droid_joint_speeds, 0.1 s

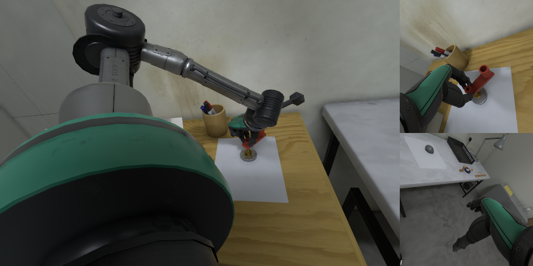R joints 52 121 -19 133 105 -58 33, 409 -331 265, 0 0 -100, 100 0 0, 96, tips 15 -12 123, 21 106 124, 4 106 125, -13 107 122, -28 104 102. L joints 0 115 -13 126 61 -82 137, 386 486 54, 2 10 -100, -1 -100 -10, 13, tips 14 -30 124, 24 -58 125, 6 -58 125, -10 -43 56, -22 -42 51. Torso joints 173. Base. Head 67 32. Camera 130 83 461, 20 78 -59, 90 -39 -20

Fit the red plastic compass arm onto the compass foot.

[0.00, 0.00, 0.00, 0.00, 0.00, 0.00, 0.00, 0.00, 0.000, 0.000, 0.000, 0.000, 0.000, 0.000, 0.000, 0.000, 0.000, 0.000, 0.000, 0.000, 0.000, 0.000, 0.000, -0.12, -0.06, 0.05, -0.03, -0.07, 0.00, 0.04, 1.00, 0.000, 0.000, 0.000, 0.000, 0.000, 0.000, 0.000, 0.000, 0.000, 0.000, 0.000, 0.000, 0.000, 0.000, 0.000, 0.000, 0.000, 0.000, 0.00, 0.00, 0.00]
